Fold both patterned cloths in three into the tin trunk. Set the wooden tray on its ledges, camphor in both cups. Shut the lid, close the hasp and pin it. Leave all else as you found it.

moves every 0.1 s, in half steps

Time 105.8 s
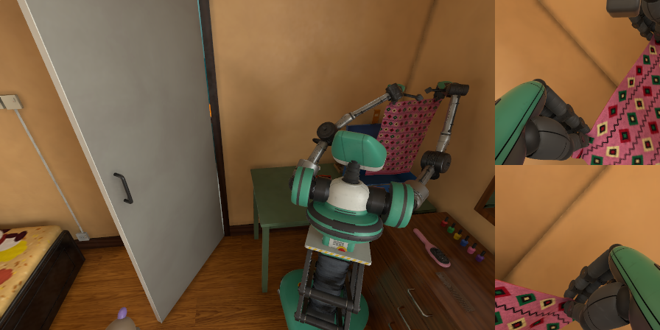C533 R747614575527581553523441578000t515536624i522549625m505548626r487548622l472549609e714663494 L689614569526580554453559434000t513460625i520450625m503451626r488453622l473451610e596642529

hold
hold
hold
hold
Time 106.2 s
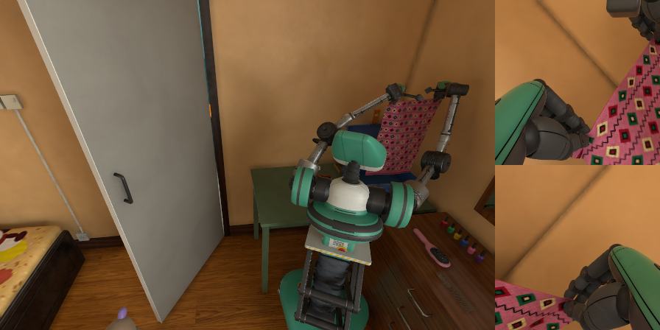C533 R747614575527581553523441578000t515536624i522549625m505548626r487548622l472549609e714663494 L689614569526580554453559434000t513460625i520450625m503451626r488453622l473451610e596642529

R500518500496492501500 L498520501495500503500e493500508
R500540500489484501500 L498540501492498506500e488500511
R503560503485478502500 L498560506487498509500e485500514
R505570506482474503500 L498568506484498512500e486498513
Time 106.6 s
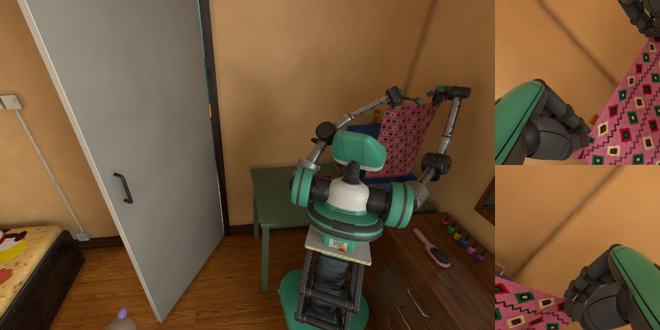C533 R747621575522584550516446583000t515536624i522549625m505548626r487548622l472549609e715666494 L689622569523583550452554431000t513460625i520450626m503451626r488453622l473451610e595642531

R503576505480472503500 L499574504482496511500e487496509
R503574505480472503500 L497572503484496512500e488496507
R501572511480478503500 L495570509484496512500e488498507
R499566518484488504500 L494562519486498511500e491502510
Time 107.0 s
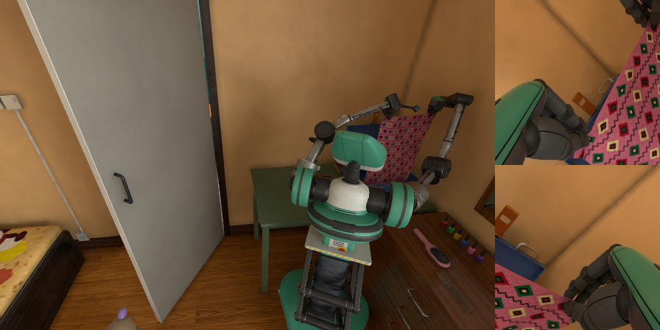C533 R748637576512590542501458591000t515536624i522549625m505548626r487548622l472549609e717671494 L689637569514590541450542424000t514460625i520449626m503451626r488453622l473451610e592641533

R497556530487502500500 L493554531488498507500e493510517
R495550540490512499500 L492548541490498505500
R492546548494514500500 L490546547494498505500
R494548550498512501500 L489548551497498503500
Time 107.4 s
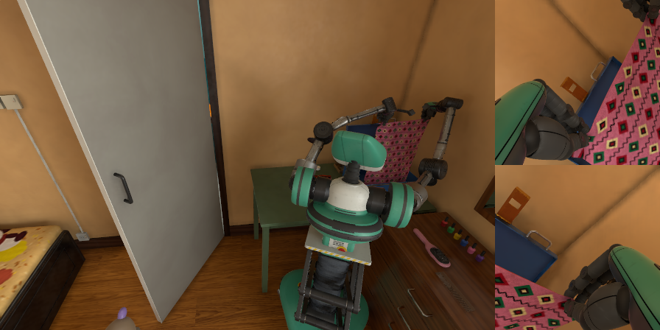C533 R747646582513593535505464593000t515536624i522549625m505548626r487548622l472549609e716675497 L688646576510593535450536421000t514460625i520449626m503451626r488453622l473451610e591644536

R495550553 L491550552500498500500
R494552555502502499500 L493552554
R494554557505504497500 L491552558502498499500
R491554560507508498500 L488552561505496497500
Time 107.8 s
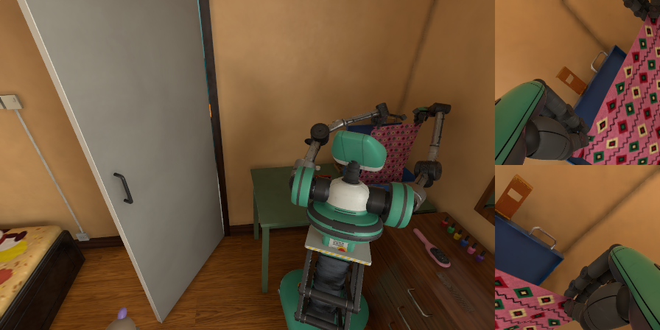C533 R746657593514593535509464593000t515536624i522549625m505548626r487548622l472549609e714680501 L687657586510593535451536420000t514460625i520449626m503451626r488453622l473451610e589649543

R490552562509514498500 L488550563507496496500
R492548564511518497500 L490550564510498495500
R490548564511518497500 L489550566510498495500
R490550564511518497500 L487550565508498494500
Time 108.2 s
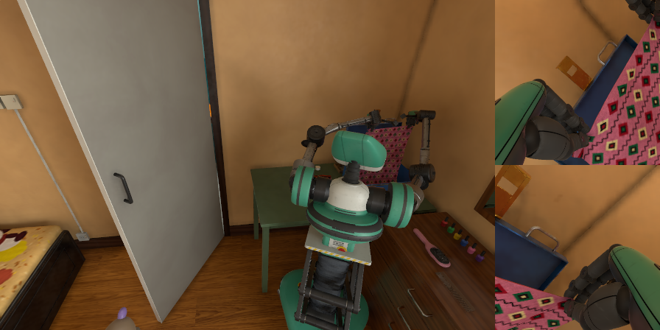C533 R744668608519590539519458589000t515536624i522549625m505548626r487548622l472549609e711687505 L685669601512590542455543422000t514460625i520449626m503451626r488453622l473451610e586655549

R490548564511518497500 L488548563508498494500
R491544558509518496500 L490546557509498496500
R495530538507512498500 L493532540
R498520514 L496522515502500499500
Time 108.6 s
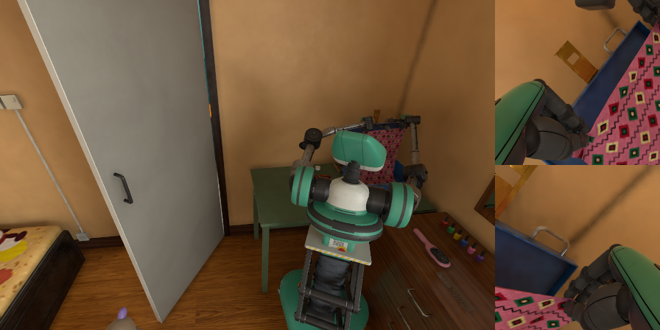C533 R743677619525588541528453583000t515536624i522549625m505548626r487547622l472549609e707690509 L684677613514587546457548423000t514460625i520449626m503451626r488453622l473451610e584661553

R503526482500496500500 L500526485498498499500
R506542458494488500500 L503542461495498503500e493502502
R510556445492482500500 L505554447493498504500e498500501
R509562440489480501500 L504558443493496504500
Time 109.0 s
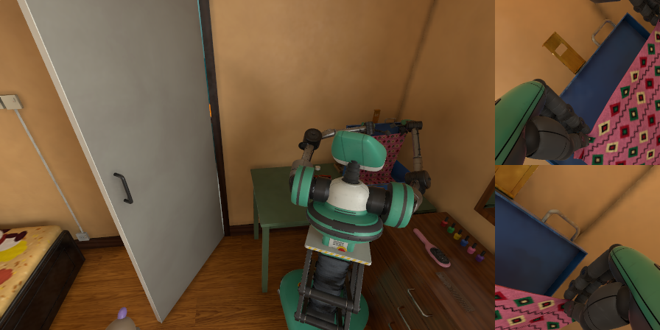C533 R744685613523588541523454586000t515536624i522549625m505548626r487547622l472549609e712699504 L684685606513589544457545422000t514460625i520449626m503451626r488453622l473451610e583661553

R507564440489480501500 L505562441490496505500
R509562440489480501500 L507562440490498505500
R510562438489480501500 L507560440490498505500
R510562438489480501500 L507560440492498506500
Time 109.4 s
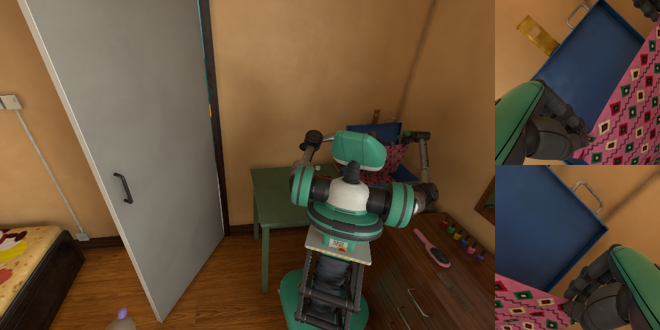C533 R745697603518591538512460591000t515536624i522549625m505548626r487547622l472549609e719710493 L686697596510591540458540418000t514460625i520449626m503451626r488453622l473451610e585664554

R508560438489480501500 L505560439490496505500e518512497
R510560438487480502500 L505560441490496505500e518510495
R510560438487480502500e521522442 L505560441490498505500e521512494
R510562438489480501500 L507562442492498506500e520518495
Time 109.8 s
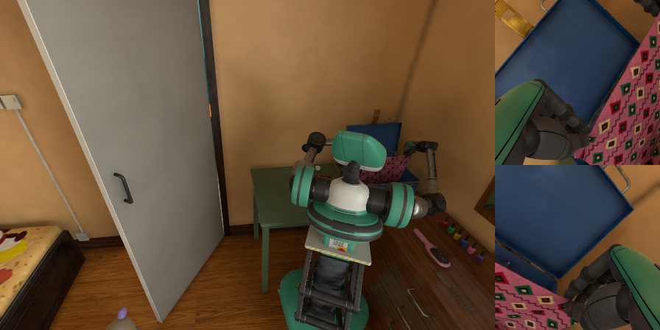C533 R746712589512594532498468595000t515536624i522549625m505548626r487547622l472549609e723717481 L687711582505594533459532415000t514460625i520449626m503451626r488453622l473451610e589667553

R510560438489480501500 L507560442493496504500e525536499
R508562438489480501500 L505560441491496504500e526558505
R510560438489480501500 L505560441490498505500e526572505
R509562440489480501500 L504562443490498505500e527576502
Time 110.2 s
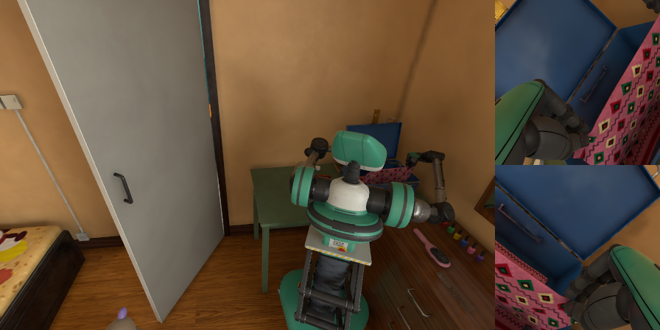C533 R748724576508596527486474596000t515536624i522549625m505548626r487547622l472549609e726721469 L688724569502596527460526412000t514460625i520449626m503451626r488453622l473451610e594677553

R509550448491482502500 L506552450493498504500e522562496
R507540456492486500500 L504542459494498505500e516552494
R503522474 L501524475e512532495
hold
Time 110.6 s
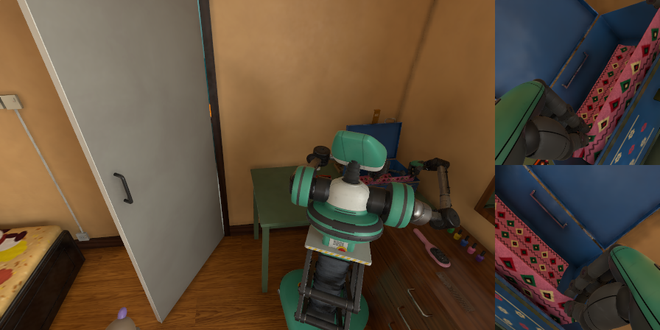C533 R749733567506597523477479595000t515537624i522549625m505548626r487547622l472549609e726723462 L690733561499597523460521411000t514460625i520449626m503451626r488453622l473451610e598688552

R501498498
hold
R501498498500498500500
hold
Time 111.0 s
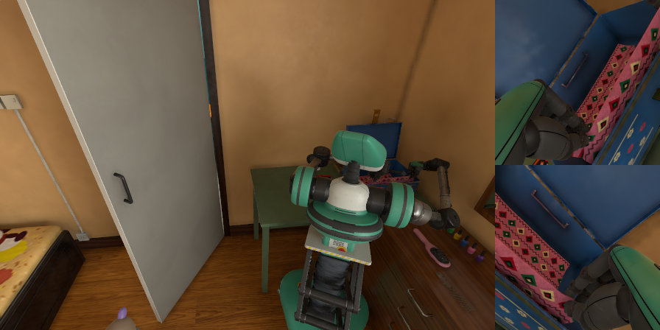C533 R748733567506597523477479595000t515537624i522549625m505548626r487547622l472549609e726723462 L690733561499597523461521411000t514460625i520449626m503451626r488453622l473451610e598688552

hold
hold
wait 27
R497502516498508499500 L494504519498498501500
R494508536494516500500 L493512540493498502500
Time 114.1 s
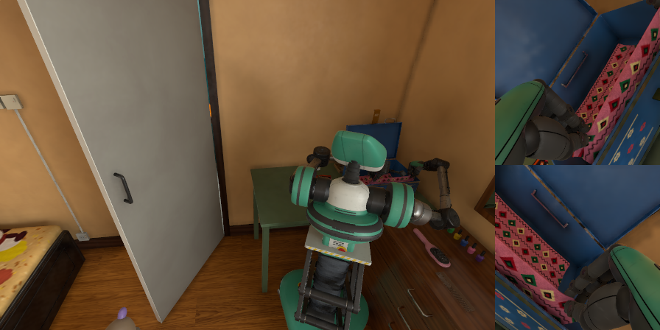C533 R748734568506597522479480595000t515537624i522549625m505548626r487547622l472549609e726723463 L689733561498597523461521410000t514460625i520449626m503451626r488453622l473451610e598688552

R488514557492524500500 L491518560491498502500
R487518567492530498500 L489522572491496502500
R486520571492534498500 L488522576493496504500
R484520570490534497500 L489522574493496504500
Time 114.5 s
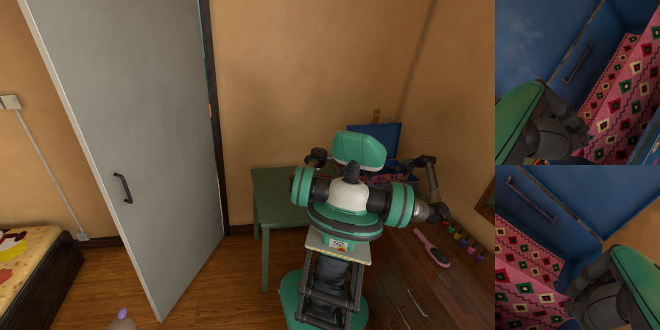C533 R746737579509598515495485599000t515537624i522549625m505548626r487547622l472549609e723723475 L688737573496598517463515408000t514460625i520449626m503451626r488453622l473451610e595691554

R484520568492530498500 L491524574491496504500e495508503
R485524566492526498500 L491528572491496502500e498508501
R488534561496518499500 L492534564496498501500
R490542555 L492542556
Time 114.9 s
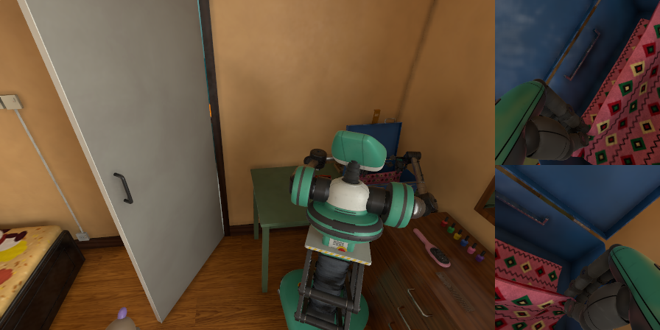C533 R743744595511599506517492598000t515537624i522549625m505548626r487547622l472549609e716721489 L686744589493599511465508407000t514460625i520449626m503451626r488453622l473451610e595694555

R494546550 L494546555
R494546548 L496548551
R493548544 L496548543
R494550536 L496548536
